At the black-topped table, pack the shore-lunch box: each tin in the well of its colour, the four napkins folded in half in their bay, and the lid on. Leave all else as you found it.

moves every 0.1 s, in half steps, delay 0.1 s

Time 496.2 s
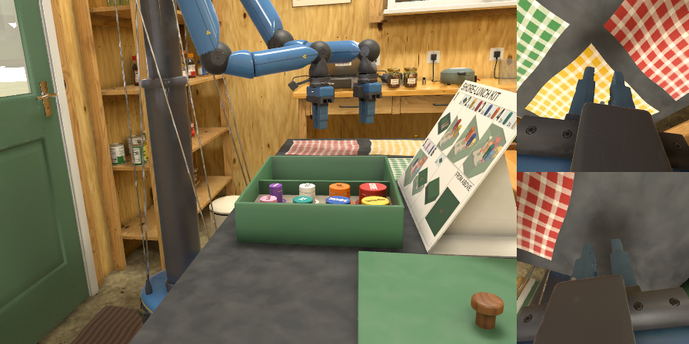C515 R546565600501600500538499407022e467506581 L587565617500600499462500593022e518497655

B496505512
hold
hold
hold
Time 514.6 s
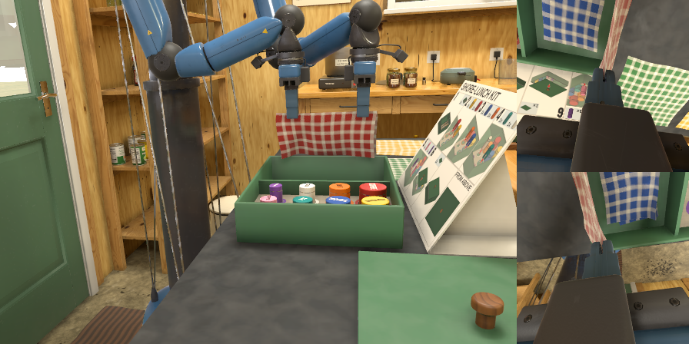C515 R518544523501600500481501402002e441505533 L560544515499600501519500598002e516505581

hold
hold
R502498507500500500500 L502498507 B500500500
L501500503500500500500
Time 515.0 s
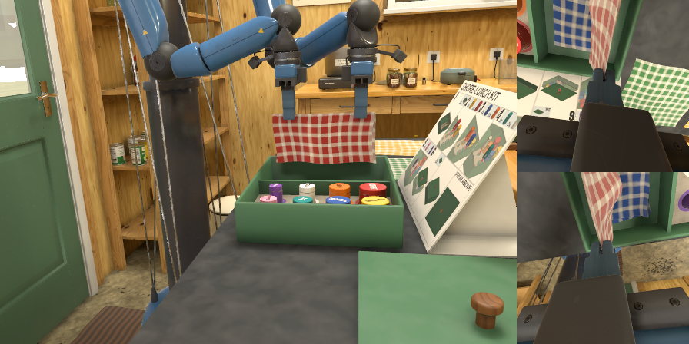C515 R516544521501600500479500402002e439505531 L559544513499600500521500598002e516505577

hold
R497502495
hold
hold
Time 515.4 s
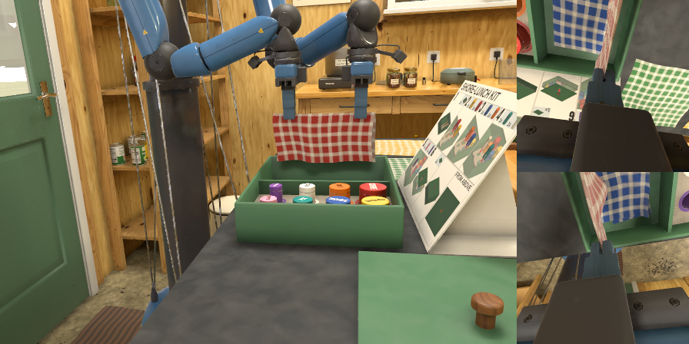C515 R516544521502600500479501402002e439506531 L558544512499600501521500598002e516505576

L501498503
hold
hold
hold
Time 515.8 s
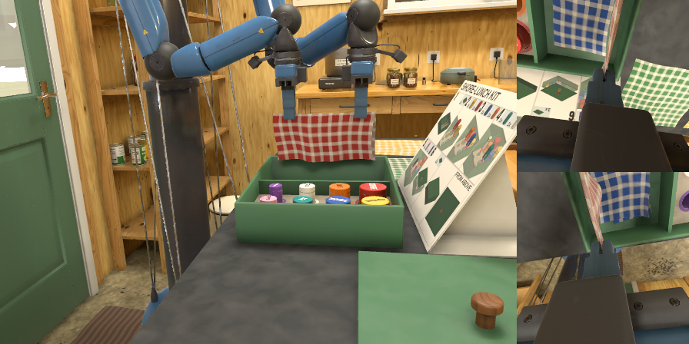C515 R516544521501600500479500402002e439506530 L559544513499600500521500598002e516505576

hold
hold
hold
hold
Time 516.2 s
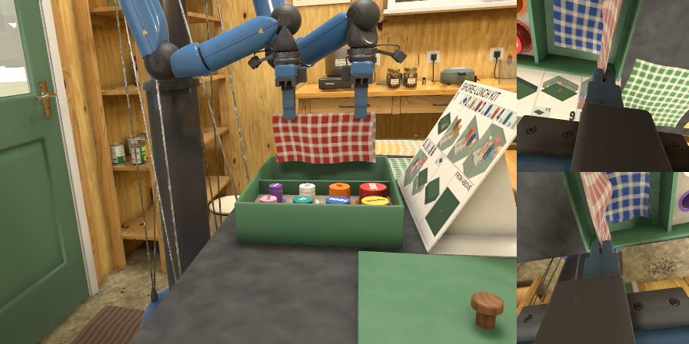C515 R516544521502600500479501402002e439506530 L558544512499600501521500598002e516505576

hold
hold
hold
hold
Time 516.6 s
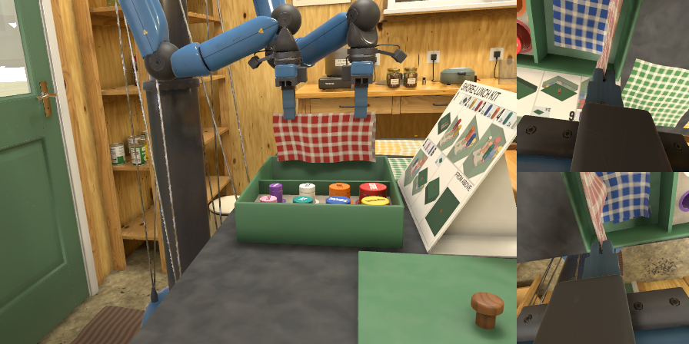C515 R516544521502600500479500402002e439505530 L559544512499600500521500598002e516505576

hold
hold
hold
hold
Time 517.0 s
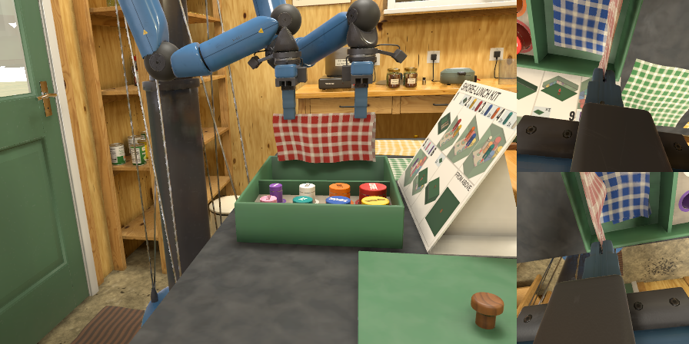C515 R516544521502600500479501402002e439505530 L559544512499600501521500598002e516505576

hold
hold
hold
hold
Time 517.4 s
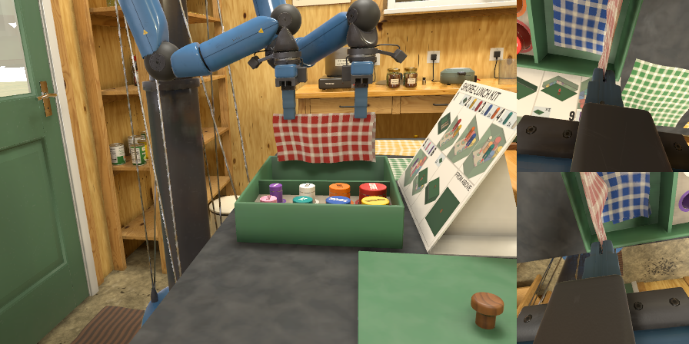C515 R516544521502600500479501402002e439505530 L559544512499600501521500598002e516505576

hold
R501510503 L501510504
R504520508 L503520509
R508530515 L505530516
R509538519 L506538521
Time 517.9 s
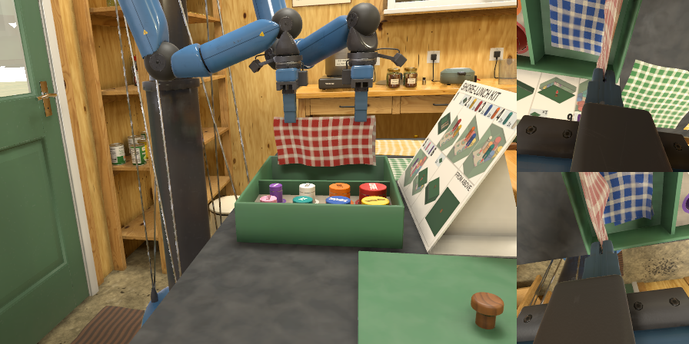C515 R517547522501600500479500402002e439506531 L559547514499600500521500598002e515505577

R509540524 L505542525
R507538525 L504540526
R503536516 L501536517
R501534504 L499534504
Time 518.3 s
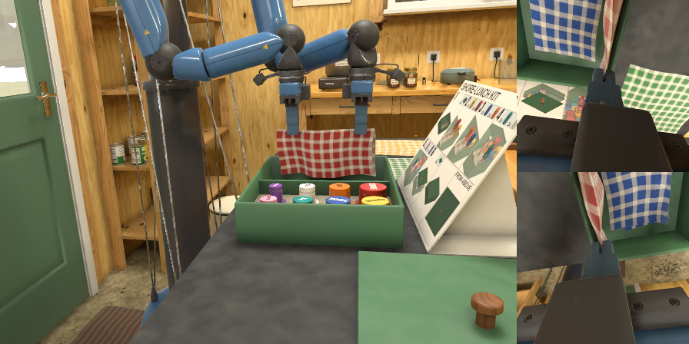C515 R519556527501600500479500402002e439506532 L560556519499600501521500598002e513506582

R498532487 L496532486
R494530471 L494530471
R491530462 L493528462
R490530457 L490528457
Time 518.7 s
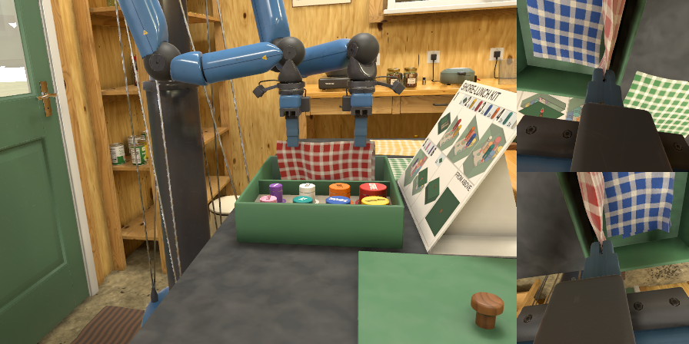C515 R518563523501600500479501402002e438506531 L559564515499600501521500598002e514506580

R490528457 L490528457
R492528460 L490528459
R491530462 L491528462
R491530462 L491530462
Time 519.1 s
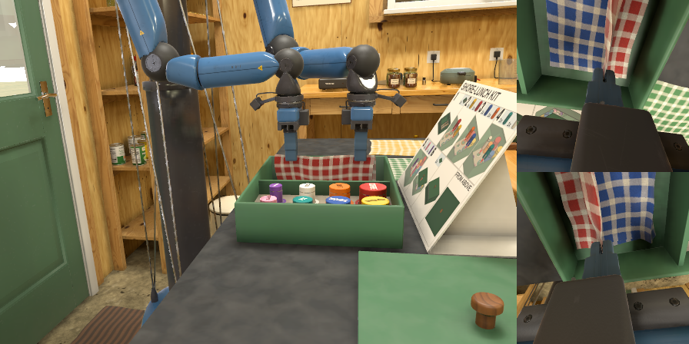C515 R516570514501600501479501402002e437506529 L557570506499600501521499598002e516504574

R493532462 L493532462
R494534465 L491534463
R492536464 L492536466
R492536464 L492536466
